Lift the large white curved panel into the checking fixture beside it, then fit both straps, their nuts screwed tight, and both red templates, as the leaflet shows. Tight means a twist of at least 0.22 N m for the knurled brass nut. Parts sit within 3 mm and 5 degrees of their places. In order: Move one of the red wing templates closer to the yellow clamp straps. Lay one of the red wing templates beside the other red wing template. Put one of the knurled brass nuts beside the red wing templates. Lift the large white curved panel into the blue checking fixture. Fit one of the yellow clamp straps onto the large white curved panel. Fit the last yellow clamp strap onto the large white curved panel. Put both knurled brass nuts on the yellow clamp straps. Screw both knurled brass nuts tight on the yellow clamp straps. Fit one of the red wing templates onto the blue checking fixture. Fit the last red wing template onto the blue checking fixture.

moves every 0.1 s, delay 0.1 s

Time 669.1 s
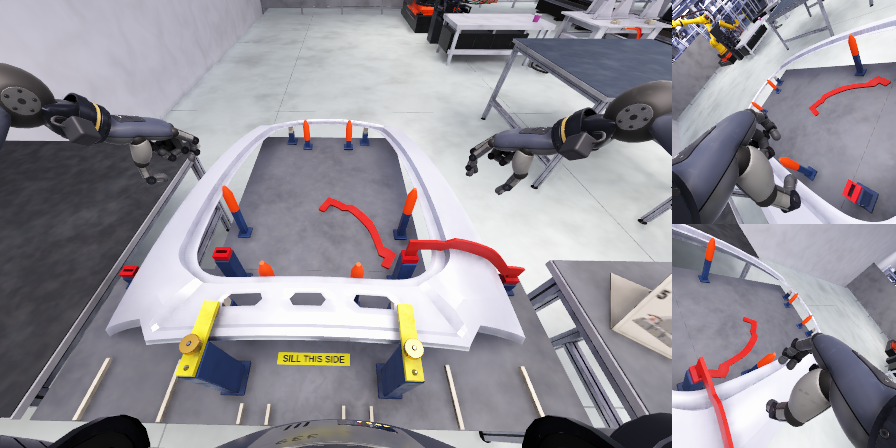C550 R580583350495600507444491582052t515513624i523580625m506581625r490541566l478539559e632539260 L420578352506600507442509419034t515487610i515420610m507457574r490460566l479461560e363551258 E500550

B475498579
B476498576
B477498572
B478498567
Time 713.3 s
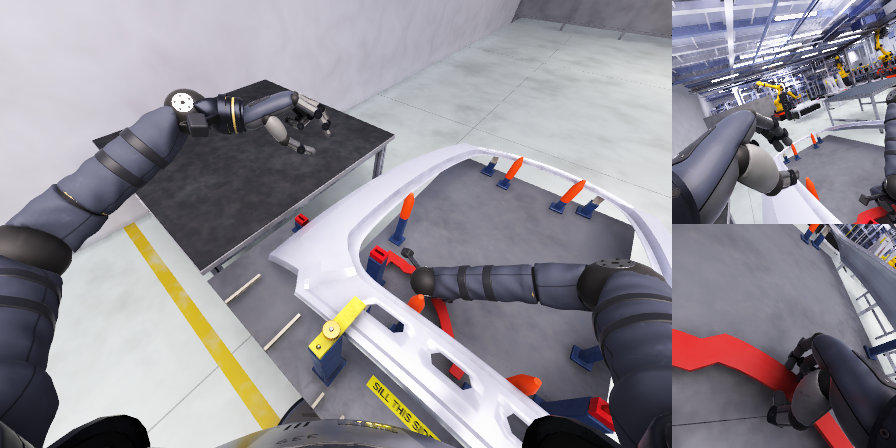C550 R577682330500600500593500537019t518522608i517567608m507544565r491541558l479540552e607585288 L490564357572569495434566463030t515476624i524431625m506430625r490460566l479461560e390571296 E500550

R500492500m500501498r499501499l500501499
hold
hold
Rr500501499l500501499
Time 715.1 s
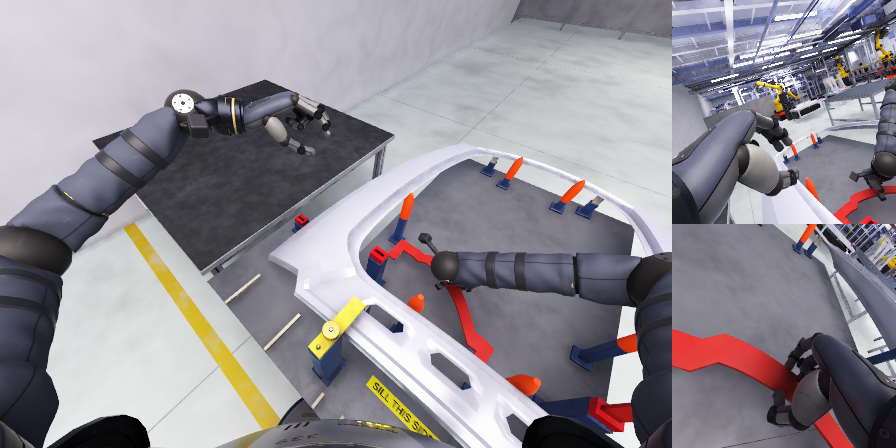C550 R588667334500600500593500537019t518522608i517568608m507545563r490542556l478542551e618573283 L490564357572569495434565463030t515476624i524431625m506430625r490460566l479461560e390571296 E500550

R520472506
R518470506
R516469505t500522488r500501500
R514468504
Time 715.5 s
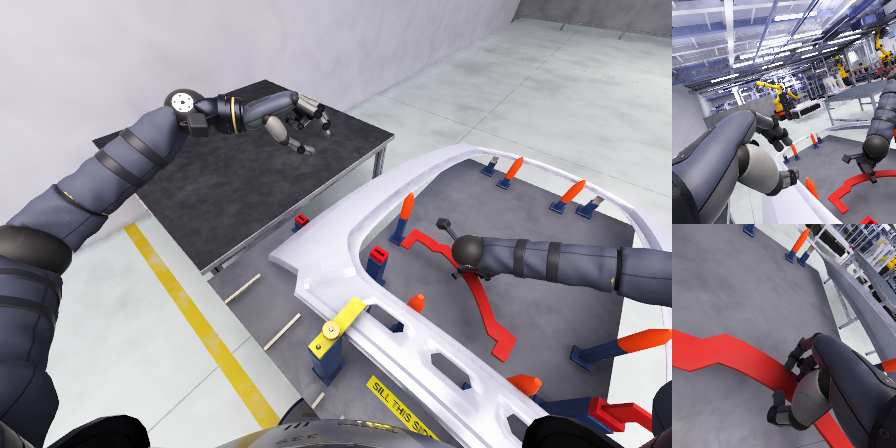C550 R596655336500600500593500537019t518522608i517568608m507545563r490542556l478542551e623566277 L490564357572569495434565463030t515476624i524431625m506430625r490460566l479461560e390571296 E500550

R512467504500498501500e511483487
R510465503500492503500e514479481
R509464502500486505500
R507463501499483506500
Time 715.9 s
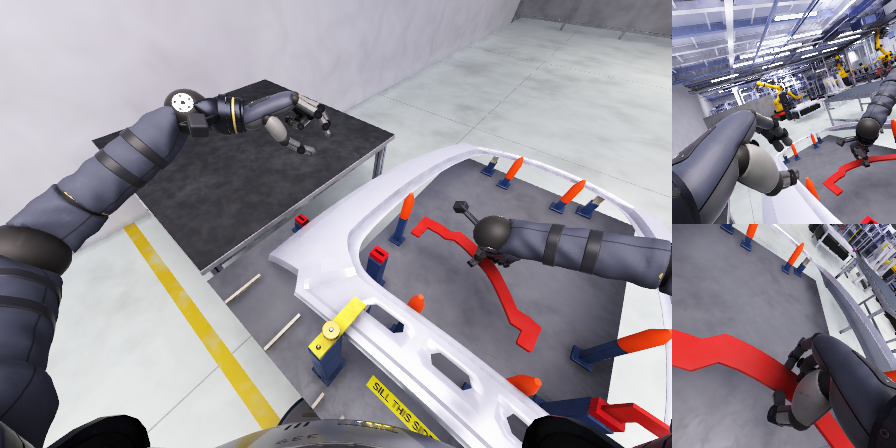C550 R602641338497600500590503544019t517523608i517568608m507545563r490543556l478542551e630558269 L490564357572569495434565463030t515476624i524431625m506430625r490460566l479461560e390571296 E500550

R505462501499482507500
R502459501500483507500
R501456501500483506500
R501455500500483506500
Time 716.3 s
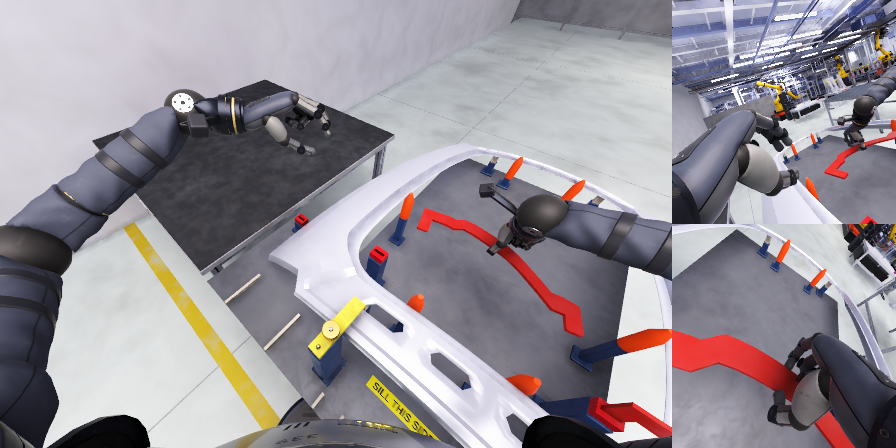C550 R603624338488599498574511566019t517523608i517568608m507545563r490543556l478542551e634553256 L490564357572569495434565463030t515476624i524431625m506430625r490460566l479461560e390571296 E500550

R501455500500483507500
R501454500499483507500
R501454501499483506500
R500454501500483506500
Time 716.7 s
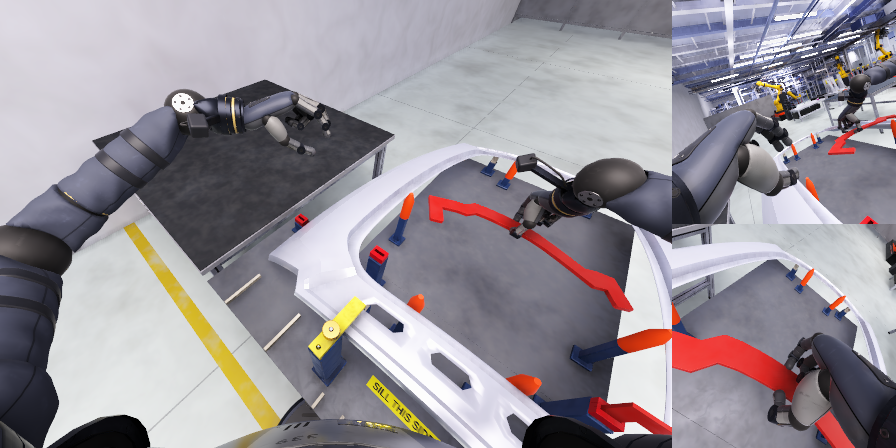C550 R603605338480598493554517583019t517523608i517568609m507545563r490543556l478542551e636550248 L490564357572569495434566463030t515476624i524431625m506430625r490460566l479461560e390571296 E500550

R499454500500483506500
R498455500499483506500
R495458502499483507500
R490463503499483507500
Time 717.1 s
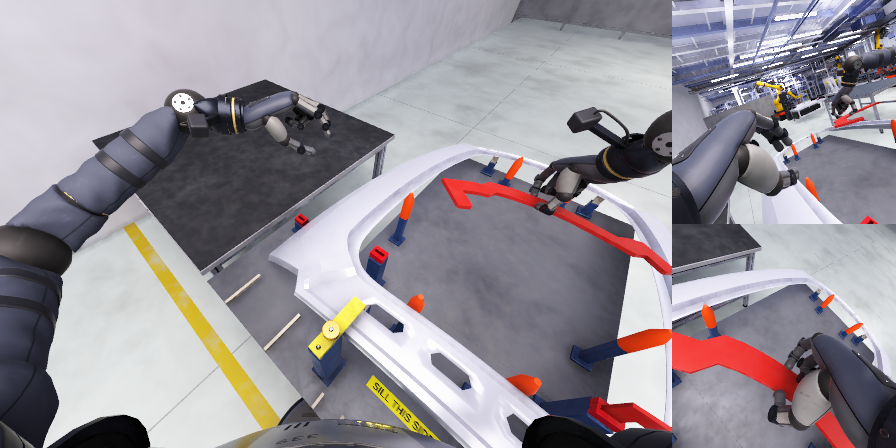C550 R602585338473595487529521593019t517523608i517568609m507545563r490543556l478542551e636548248 L490564357572569495434566463030t515476624i524431625m506430625r490460566l479461560e390571296 E500550

R486468504500483506500e496491514
R480474505501483507500e497491512
R476480505502484508500
R471488506502485508500
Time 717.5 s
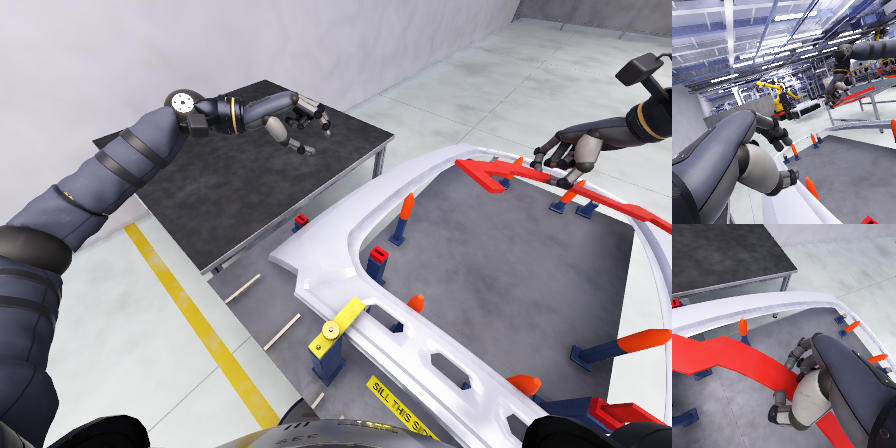C550 R595573340468593480502521598019t517523608i517568609m507545563r490543556l478542551e635545253 L490564357572569495434565463030t515476624i524431625m506430625r490460566l479461560e390571296 E500550

R468493507502485509500
R462497509503484509500
R459499510503485509500
R457499509503485509500
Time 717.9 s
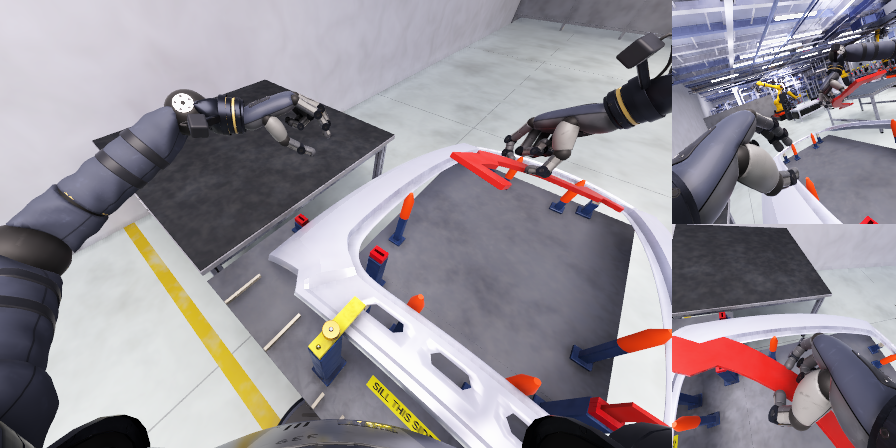C550 R580570344461589476476516596019t516523608i517568609m507545563r490543556l478542551e632545261 L490564357572570495434565463030t515476624i524431625m506430625r490460566l479461560e390571296 E500550

R456499509503485510500
R457499509504486510500e490502523
R457499509505486510500e489503523
R458500509505486510500e487505525
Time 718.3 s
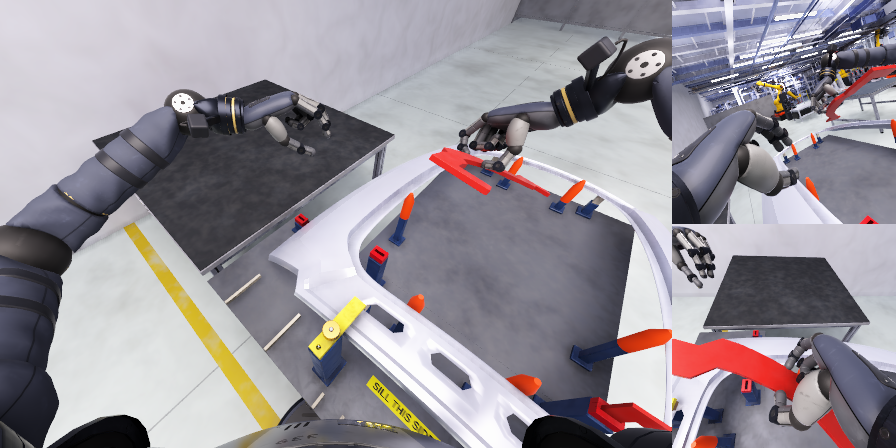C550 R561570348455584471454505588019t516523608i518569609m507545563r490543556l478542551e628546272 L490564357572570495434565463030t515476624i524431625m506430625r490460566l479461560e390571296 E500550

R458501509505486510500e485506526
R458502509504486510500
R458503509504487510500
R458504509506487511500
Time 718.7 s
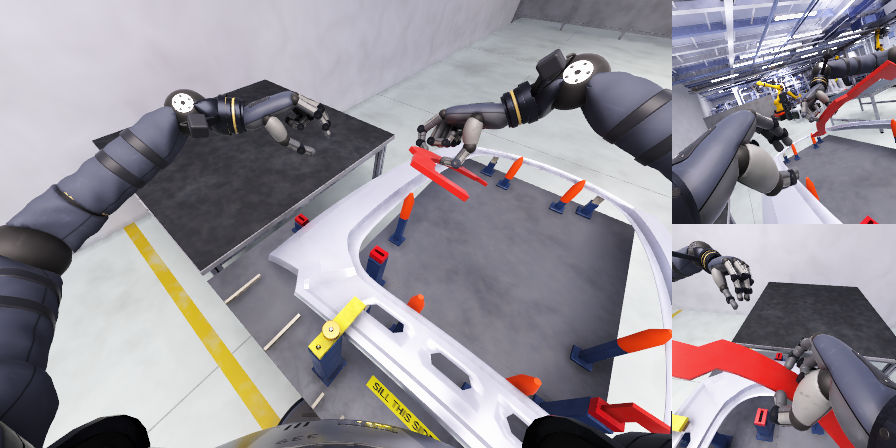C550 R542571352449579467436491576019t515523608i518569609m507545563r490543556l478542551e621550284 L490564357572570495434565463030t515476624i524431625m506430625r490460566l479461560e390571296 E500550

R458506508506487511500
R458508508506488512500e475519525
R457509509507488512500e472520524
R458510509507488511500e468520525
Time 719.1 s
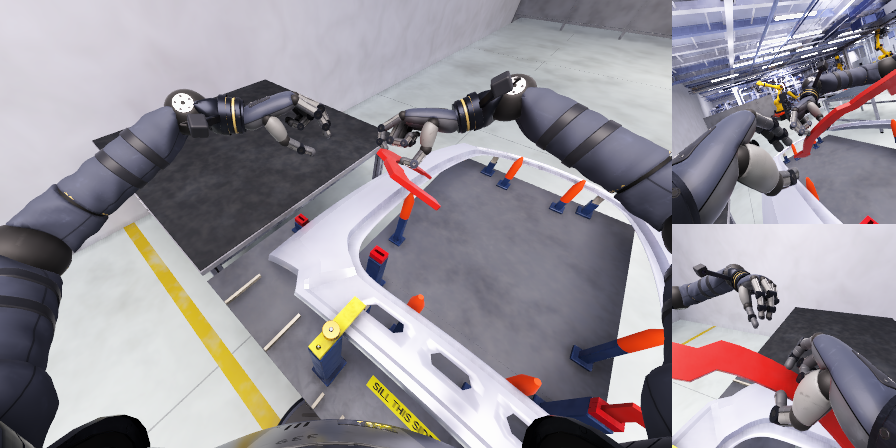C550 R523574356442573464426472561019t515523608i518569609m507545563r490543556l478542551e609559296 L490564357572570496434565463030t515476624i524431625m506430625r490460566l479461560e390571296 E500550

R458511509506488511500e463523524
R458511509507488511500e457530522
R461511508506489510500
R476507504503494506500
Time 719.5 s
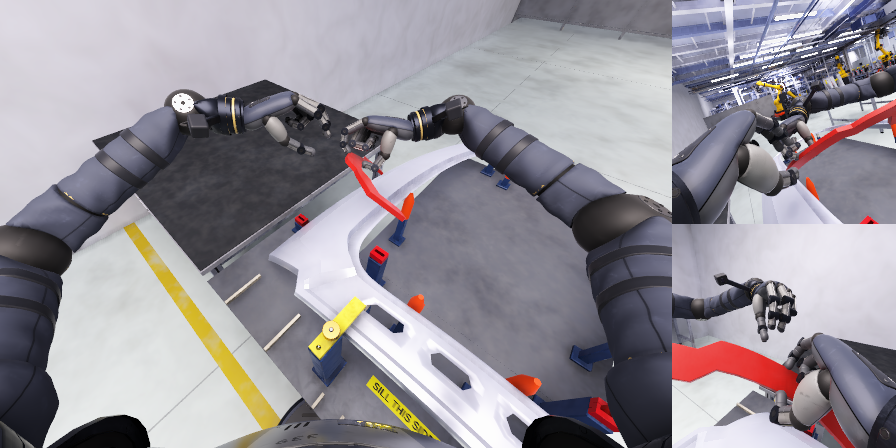C550 R504579360438567460422453542019t515523608i518569609m507545563r490543556l478542551e591570306 L491564357572570495434565463030t515476624i524431625m506430625r490460566l479461560e390571296 E500550

R492500501501498502500
hold
R502498498
hold
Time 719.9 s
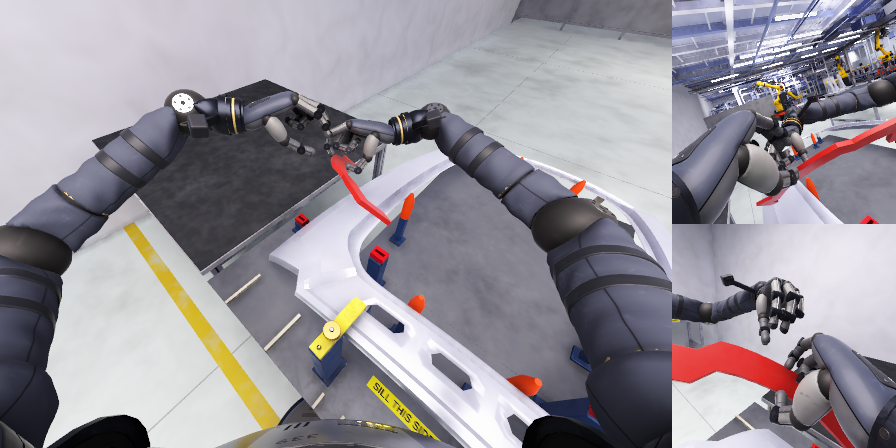C550 R500580361437565458423449538019t515523608i518569609m507545563r490543556l478542551e589571307 L490564357572569495434565463030t515476624i524431625m506430625r490460566l479461560e390571296 E500550

hold
L506508496505499501500
L514515493509498502500
L516516493508498501500
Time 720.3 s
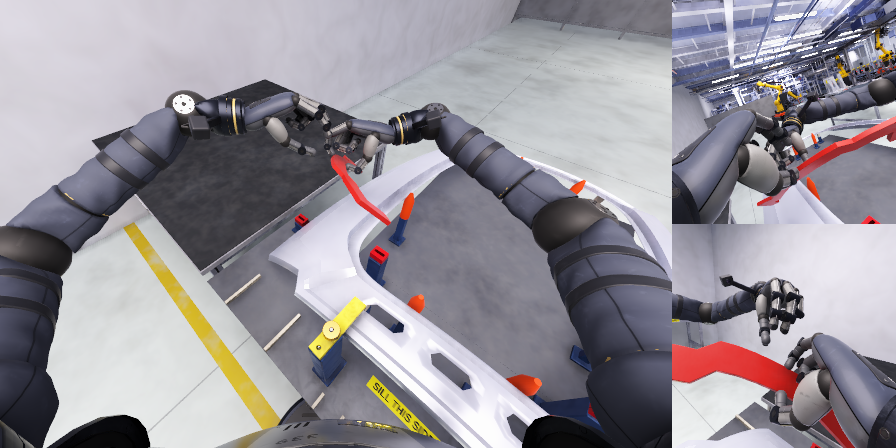C550 R500580361437565458423450538019t515523608i518569609m507545563r490543556l478542551e589571306 L493566356571570499434567465030t515476624i524431625m506430625r490460566l479461560e390573295 E500550

L514514495505499501500
L511512498
L510510500501499500500
L510510501
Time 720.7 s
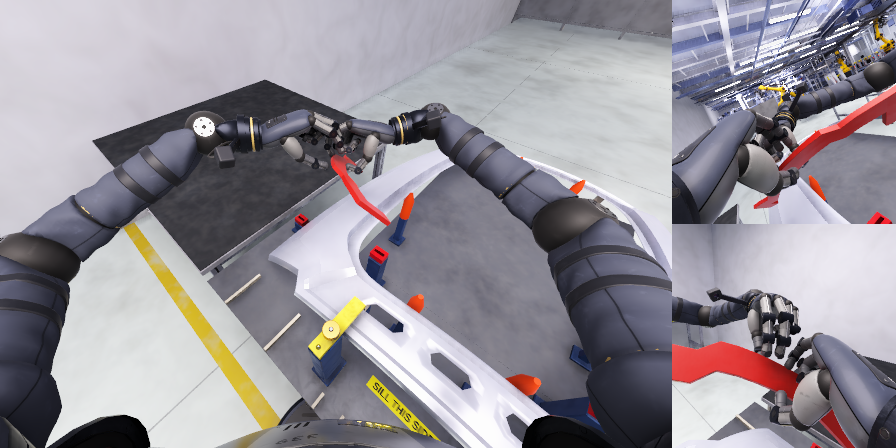C550 R500580361437565458423450538019t515523608i518569609m507545563r490543556l478542551e589571307 L498572355570571505434568468030t515476624i524431625m506430625r490460566l479461560e392576296 E500550

L510509500
L506505499
hold
hold
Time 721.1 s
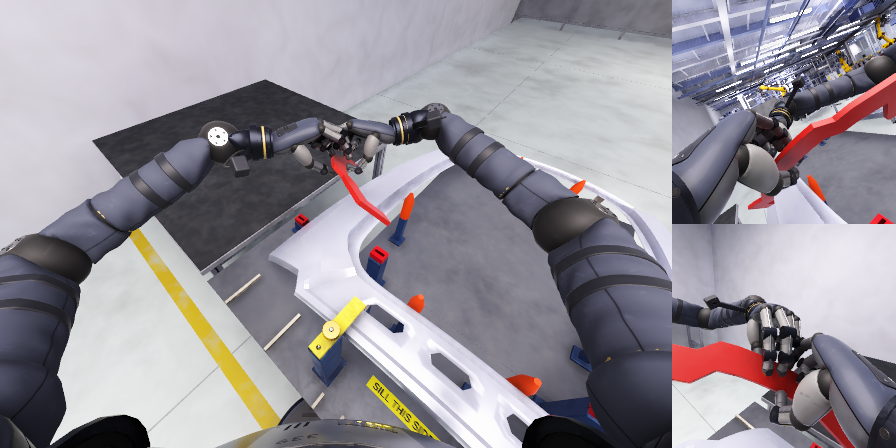C550 R500580361437565458423450539019t515523608i518568609m507545563r490543556l478542551e589571307 L501575356570571506434568468030t515476624i524431625m506430625r490460566l479461560e393577297 E500550

R499498499501500499500
Rt504521488i504479489 Lt500495500i500504500m500505500
hold
L501501500t500495500m500505500
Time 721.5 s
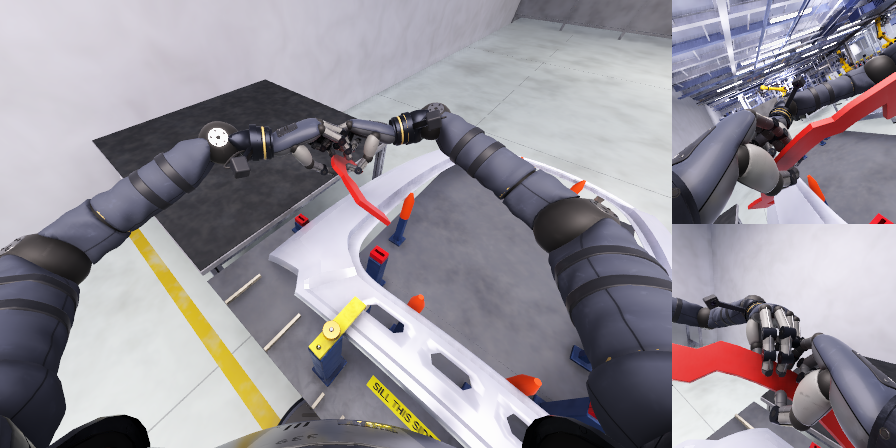C550 R501580361437566459423450539018t517523608i524568609m507545563r490543556l478542551e590571306 L501575355570571506434568468026t515474624i524433625m506433625r490460566l479461559e393577296 E500550

Lt500496500i500504500m500505500
Rt506521490 Lt500496500m500505500
Lt500496500i500501500m500505500
Lt500496500i500499500m500505500
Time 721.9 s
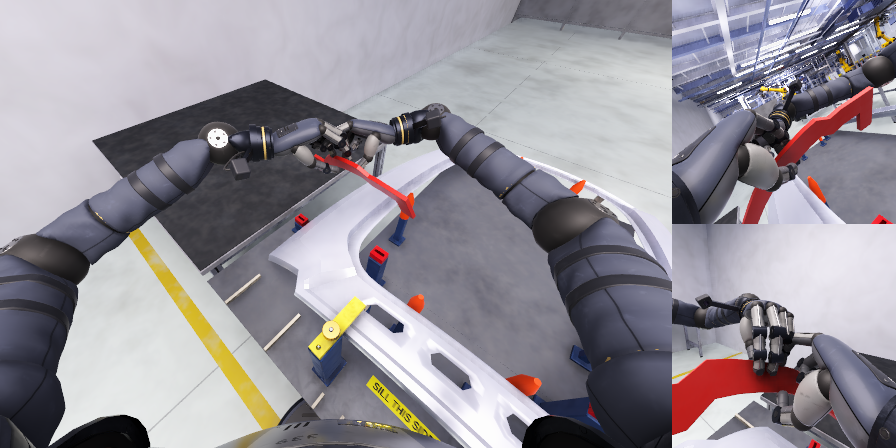C550 R501581362437565458423451541017t512524609i530566609m507545563r490543556l478542551e589571307 L502575355570571507434569470016t515468624i524436625m506439625r489460566l478461559e393577296 E500550

Lt500496500m500505500
Lt500496500m500501500
Lt499496500m500500499
Lt499496500
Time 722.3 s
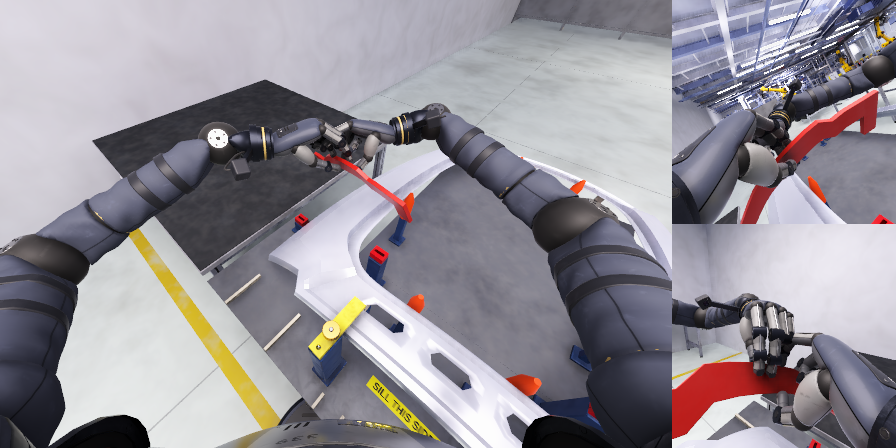C550 R501581362437565458423451541017t512524609i530566609m507545563r490543556l478542551e589571307 L501575355570571508434569470011t516463624i524434625m506441626r489460566l478461559e393577296 E500550

Lt500496500
Lt500496500
Lt500497499i499502500m500502499
Lt501490496i499506499m500506498r501500498l501499498
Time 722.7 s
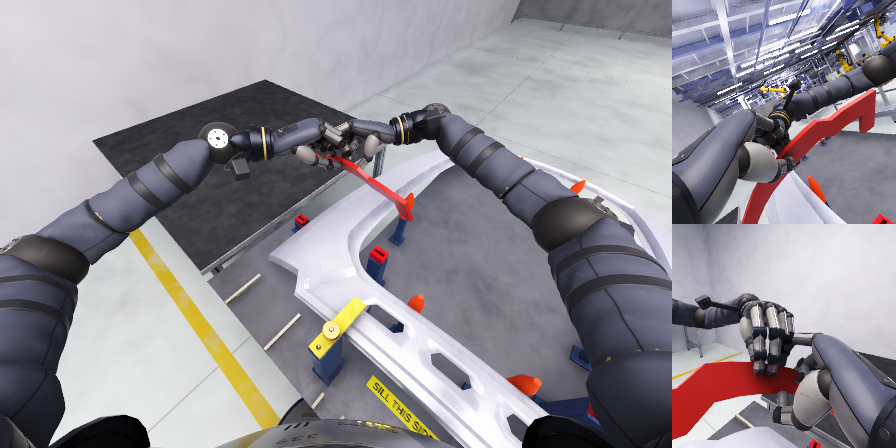C550 R501581362437565458423451541017t512524609i530566609m507545563r490543556l478542551e589571307 L501575355570571508434569470008t515460625i524434625m506440626r489460566l478461559e393577296 E500550

Lt502484493i499509498m499509496r501500497
Lt502483492i499509497m499510495l501500497
Lt502482492r501500497l501500497
Lm500509496
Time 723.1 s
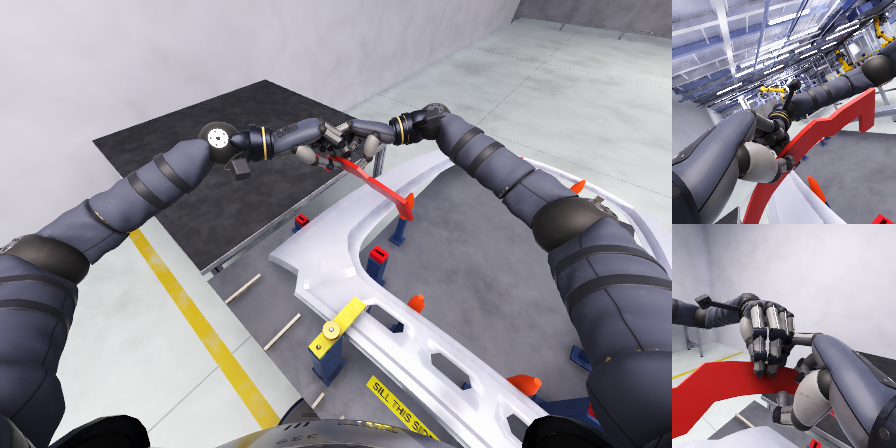C550 R501581362437565458423451541017t512524609i530566609m507545563r490543556l478542551e589571307 L502575355570571508434569470004t515458624i523437625m506442625r490460564l479461557e393577296 E500550

Rt507521487i491483489 Lr500500497l500500498
Ll500500498
Lt501482493r500499497l500500498
Rt508521488i498480488
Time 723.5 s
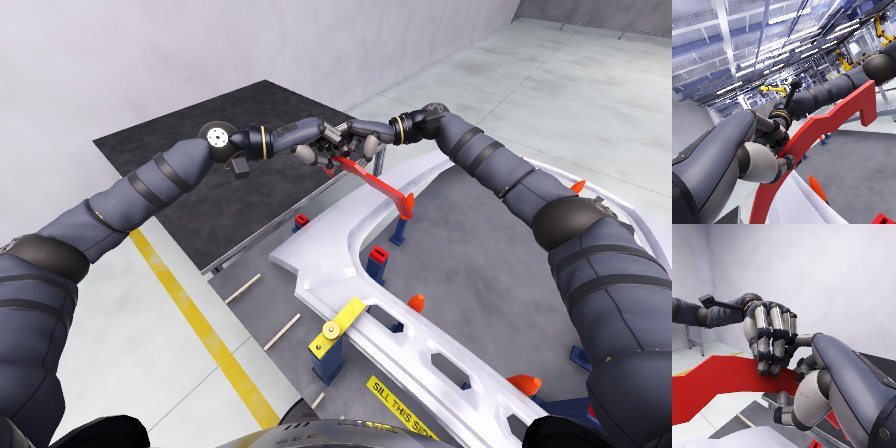C550 R501581361437566458422451539018t511524609i522568609m507545563r490543556l478542551e589571307 L501575356570571507434568469003t516458623i523437625m506442625r490460561l478461554e393577296 E500550

Lt500484494i499508498m499510496r500499497l501499498
hold
R499498499t504512495i500489495
Rt500501500i501500501 Lt499485493i499509497r500499498l500499499
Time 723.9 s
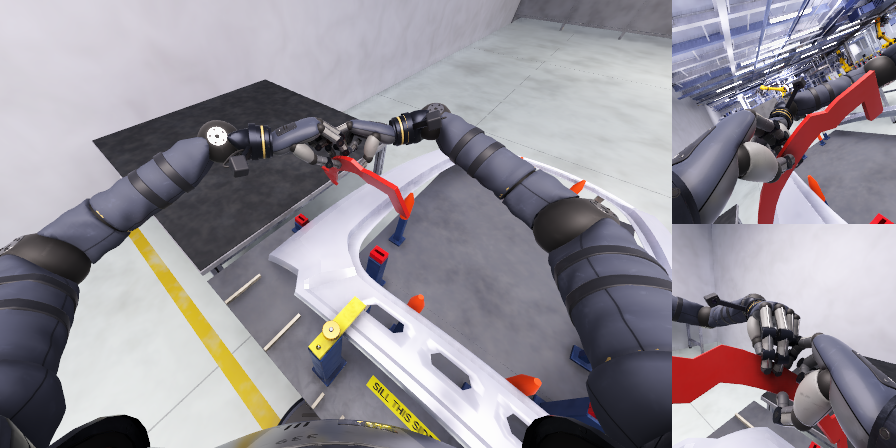C550 R501581361437566459422450538018t512523610i520567609m507545563r490543556l478542551e589571306 L501575356570571506434568468003t516457623i523436625m506441626r490459558l479460552e393577297 E500550

Rt500499500i501502501
Rt500498499i500504500
R500499499500500500500t500497499i500506500 Lt499487495i499507498m500509496r500499499l500499500
Rt501494499i499510499m500499503r500499502l500499501 Lt499485494i499508498m500509495
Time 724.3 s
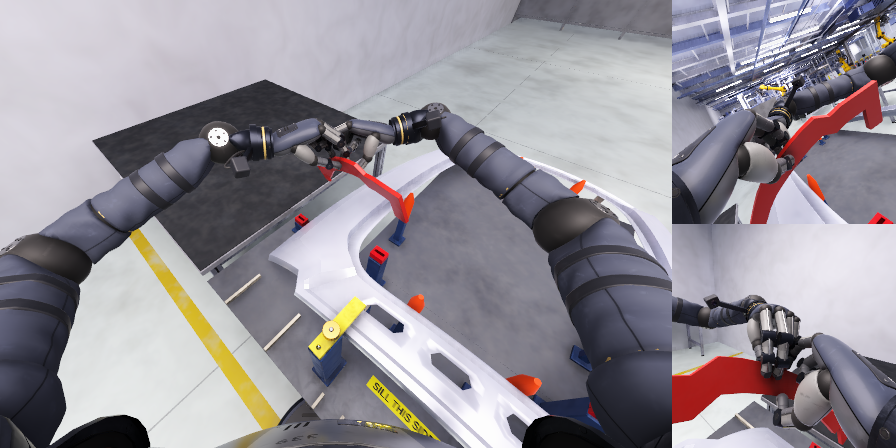C550 R500580361437566459422450538021t511520610i521569609m507545563r490543556l478542551e589571307 L501576356570571506434568468004t516458623i523437625m506442626r490458557l478459551e393577297 E500550

R500499500t502489501i497515502m500499507r500500504l501498505 Lt499490496i500505498m500507496
Rt503493500i496515502m500498507r500499504l500499504 Lt499488496m499508496
R499499499t503498500i494513502m500500506r500497504l501498504 Lt499486494i499506498
Rm500500505r500498504l500499504 Lt499484493m499510495
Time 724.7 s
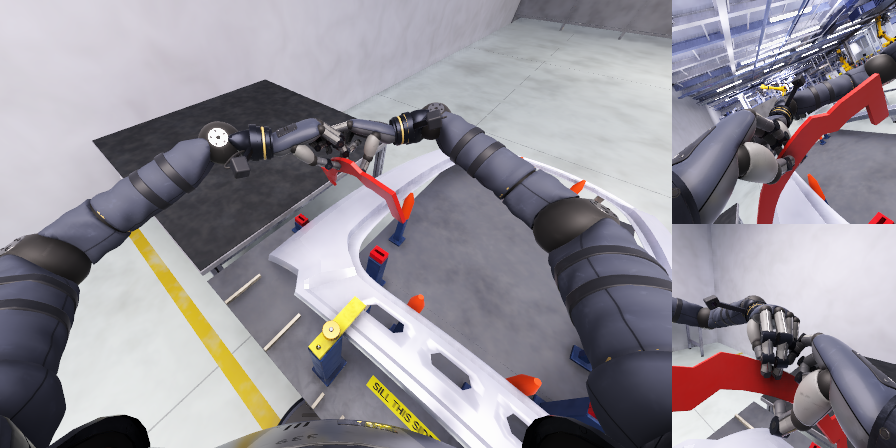C550 R501580361437566459423449538036t513511610i517581610m507543570r490542560l478540555e589571306 L501576356570571506434568468004t515459624i524437625m506442626r490457556l478458551e393577296 E500550

R500498500i496506500r500499505l501499504 Lt500483493i499507498
R503496501t501501500i497503500l500500503
R506492503i498501499
R510489506i498499499l500500501 Lt499489496i500505499m500507496
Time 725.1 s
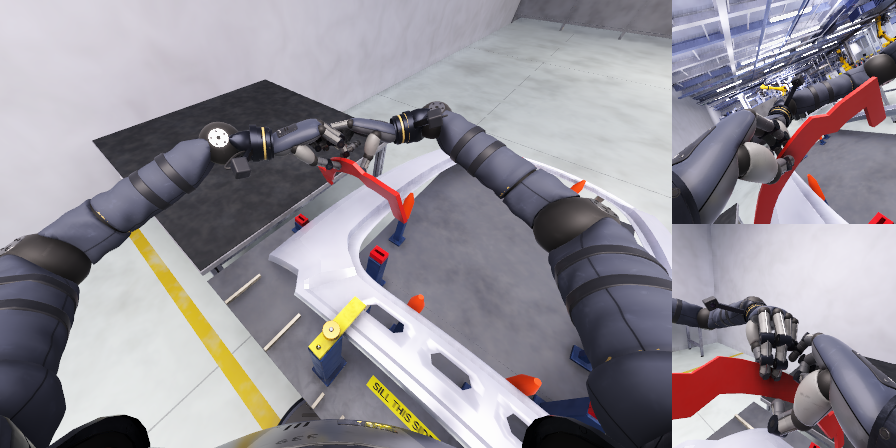C550 R501579362437566459423450538037t515513609i514586611m507543574r490540565l479539559e589570307 L501576356570571506434568468004t515458623i523437625m506442626r490457556l478458551e393577297 E500550

R513486509i499497499e497496502
R516484510i500495500e496495503
R517483511i501495500
R518481511 Lm500508496
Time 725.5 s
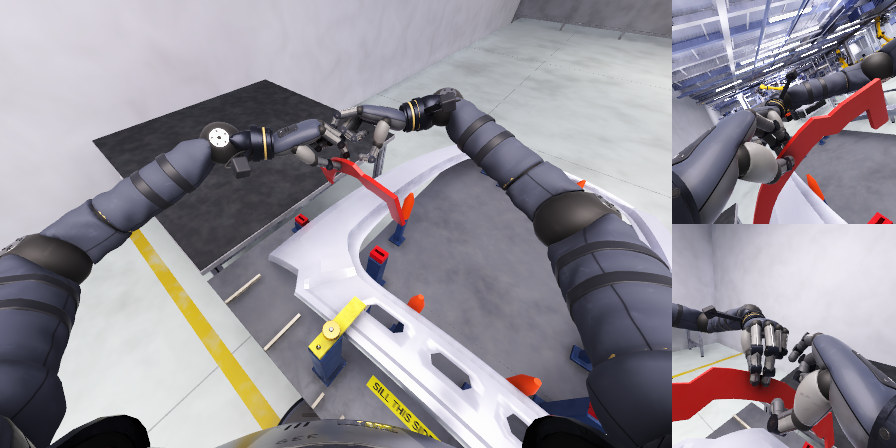C550 R508573366437566459423450538035t515513609i515583610m507543574r490540566l479539560e588567308 L501576356570571506434568468005t515459624i524437625m506442625r490457556l478458551e393577297 E500550

R514485508 Lt499486494i499506498m500509495
R507493503 Lt499489496i499504499m500508496
hold
R500500500
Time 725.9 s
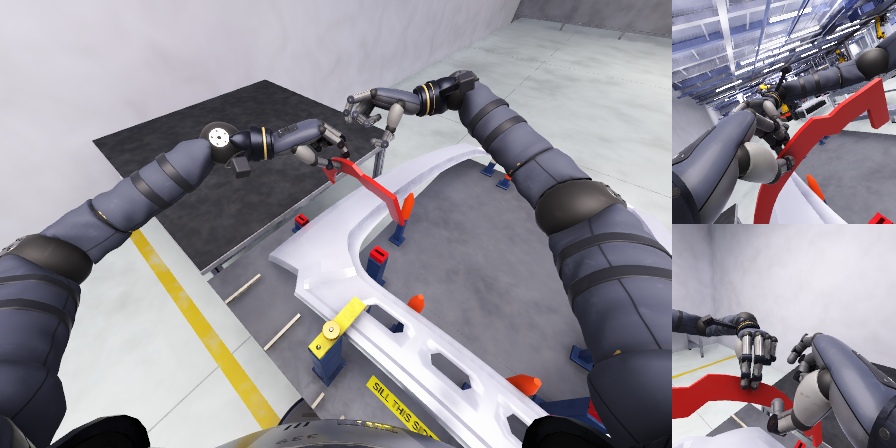C550 R512568369437566459422450538034t515513609i515581610m507543574r490540566l479539560e587564309 L501576356570571506434568468004t515459624i523437625m507442625r490457556l478458551e393577297 E500550

hold
hold
R521504493501505491500 L501511506495497507500t499487495i500505498
R542508487502510483500 L501524512490493513500t498488496e501474511
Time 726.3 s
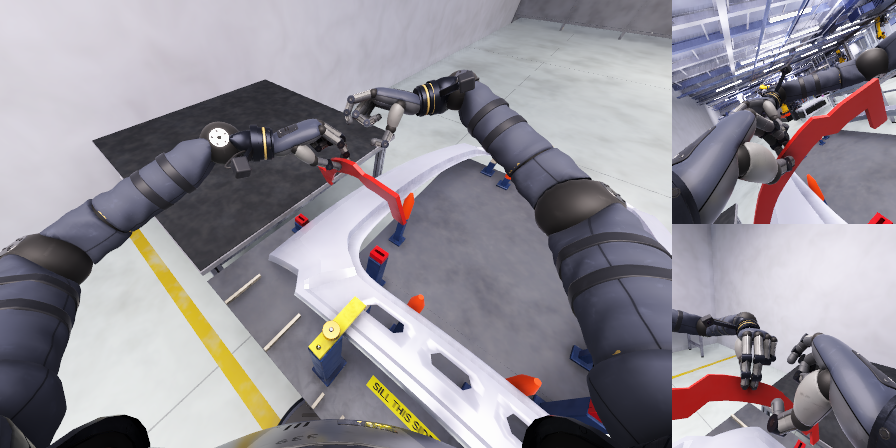C550 R513568368438567459422451539034t515513609i515581610m507543574r490540566l479539560e591564307 L501576356569572505433567467005t515459624i523437625m507442625r490457556l478458551e394575298 E500550

R553508484503513480500 L502528514488491516500i500504499
R553508483504513481500e549483467 L503527514489490517500t499486495m499509496
R551509483505514481500e546482463 L501527515490489517500t500487495m499508496
R549510484505514481500e540485462 L498528515491489517500
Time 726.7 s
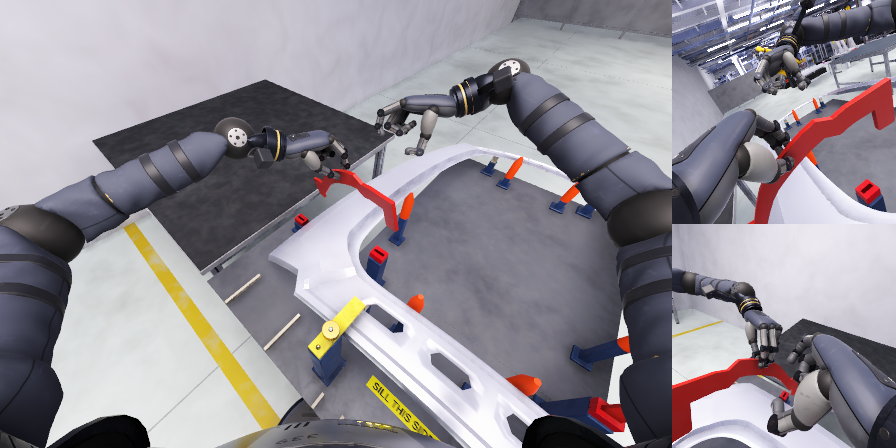C550 R535573362454585474420472552034t515513609i515581610m507543574r490540566l479539560e612557293 L501590362549587499425542448004t514459624i524438625m506442626r490457556l478458551e396563304 E500550

R548509485506514482500e534488462 L499528515491489517500t500488496i499503499
R549509485507515483500e531489460 L501528515492489517500
R550511484507515484500e528491458 L502527511495491513500t500488495m500509495
R550511484508515485500e525492457 L501528506497494508500t501485494i500504498
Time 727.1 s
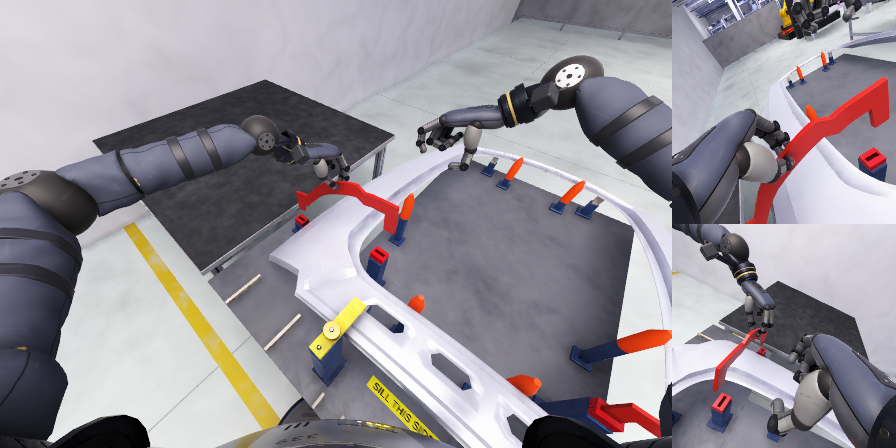C550 R558578356474596491428487568034t515513609i515581610m507543574r490540566l479539560e627553275 L501604369527596494428516432004t514459624i523438625m506442625r490457556l478458551e406557310 E500550

R549510484509516485500 L499529502t500487495i500503499
R544509484509515486500 L498529500t500488495i500502499m499507496
R526505490506509491500 L499517500
R509502497
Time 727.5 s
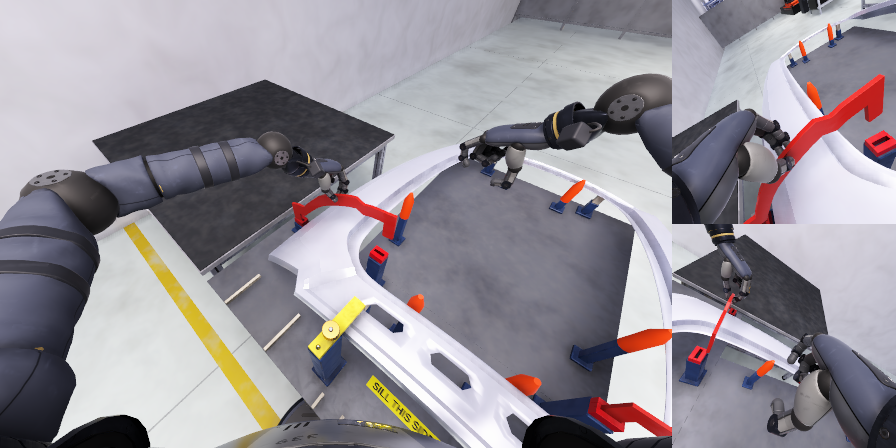C550 R579582350494600507443491582034t515513609i515581610m507543574r490540566l479539560e634551259 L500616370523597492430511429004t515459624i524438624m507442625r490457556l478458551e408561310 E500550

hold
L500499500500500501500
hold
hold
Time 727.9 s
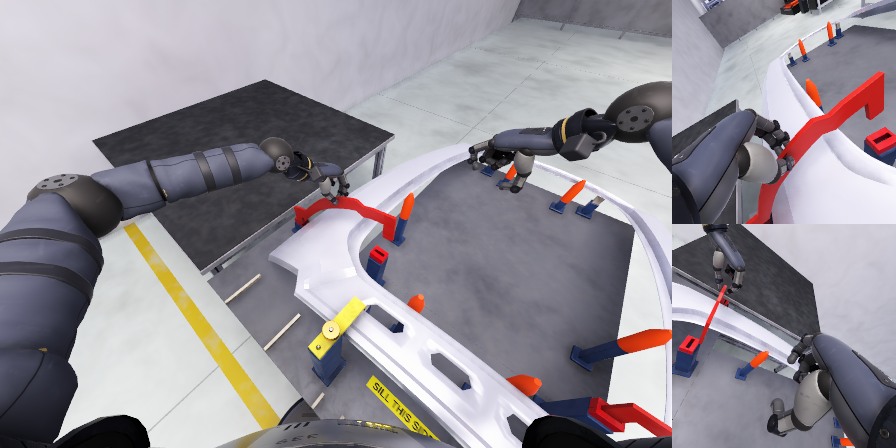C550 R580583350495600507443491582034t515513609i515581610m507543574r490540566l479539560e634551258 L501617370522597493430511430004t515459624i524438624m506442625r490457556l478458551e408561310 E500550

hold
hold
L500498499
L500497499
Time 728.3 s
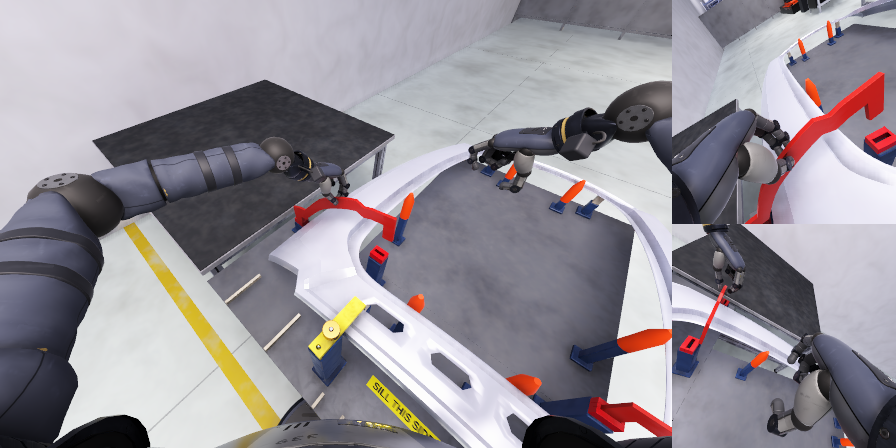C550 R580583350495600507443491582034t515513609i515581610m507543574r490540566l479539560e634551259 L501616370522597493430511430004t515459624i524438624m506442625r490457556l478458551e408561310 E500550

hold
hold
hold
L501500499502502502500
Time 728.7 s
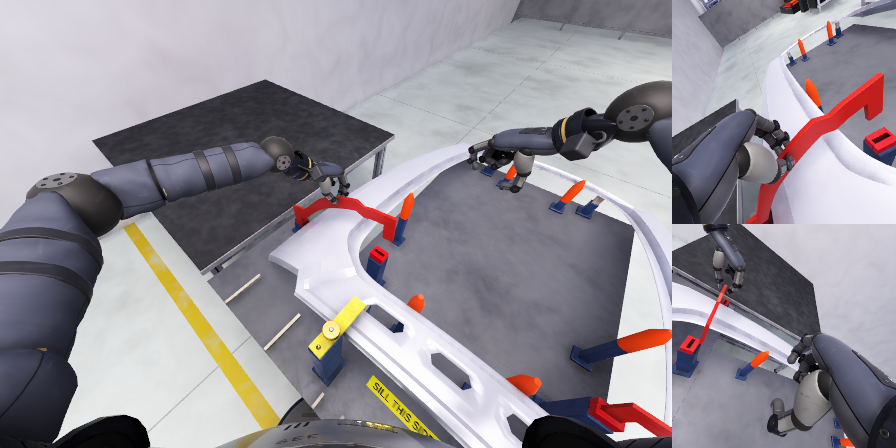C550 R580583350495600507443491582034t515513609i515581610m507543574r490540566l479539560e634551259 L501616370522597493430511430004t515459624i524438624m506442625r490457556l478458551e408561310 E500550

L501502499503504503500
L501503499503505504500
L501504499503504504500
L501504499503504504500
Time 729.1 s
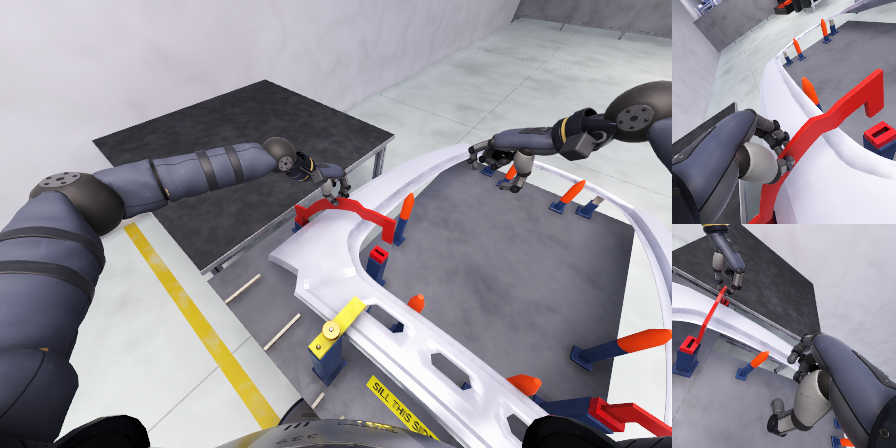C550 R580583350495600507443491582034t515513609i515581610m507543574r490540566l479539560e634551259 L501618370517598495426510434004t515459624i524438624m506442625r490457556l478458551e410561311 E500550

L501503499503504504500
hold
L500499499501501501500
hold
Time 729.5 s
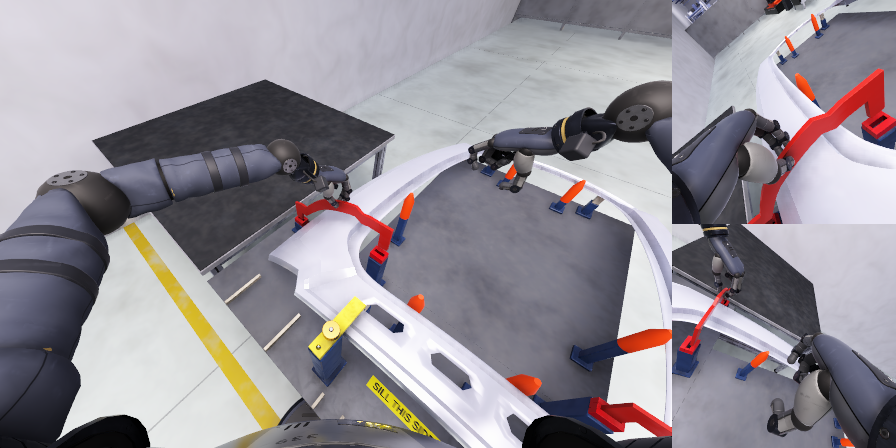C550 R580583350495600507443491582034t515513609i515581610m507543574r490540566l479539560e634551259 L501619369513599498422509438004t515459624i524438624m506442625r490457556l478458551e411561311 E500550

hold
hold
L500499500501500501500
L500500499502500502500
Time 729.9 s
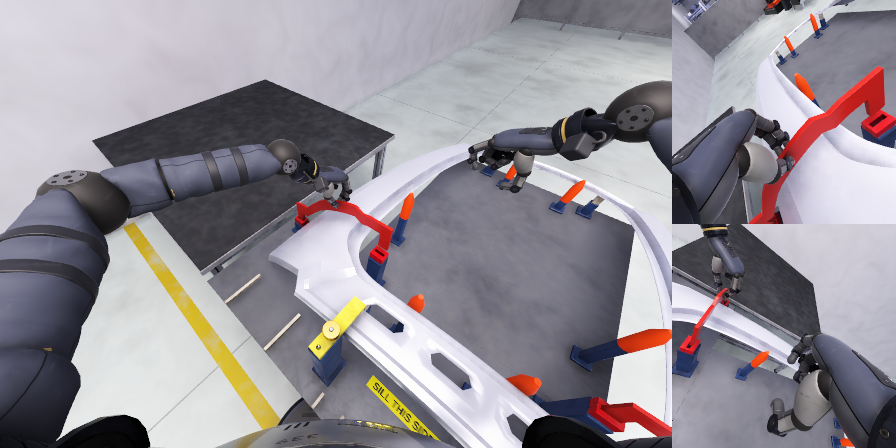C550 R580583350495600507443491582034t515513609i515581610m507543574r490540566l479539560e634551259 L501619369512599498422509438004t515459624i524438624m506442625r490457556l478458551e411561311 E500550

L500500499502501503500
L499500499502501502500
hold
hold
